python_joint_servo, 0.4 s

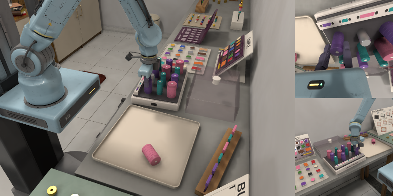R joints -13 34 21 124 -35 31 44, 422 210 98, 1 0 -100, -7 100 0, 33. Torso joints 536. Camera 692 -574 633, -26 75 -61, 94 33 0
arm.servo_j([-0.233, 0.593, 0.373, 2.156, -0.616, 0.534, 0.776])
arm.gripper.move(0.033)
torso.move(0.536)

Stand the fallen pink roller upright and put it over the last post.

arm.servo_j([-0.220, 0.574, 0.389, 2.153, -0.608, 0.559, 0.757])
arm.gripper.move(0.040)
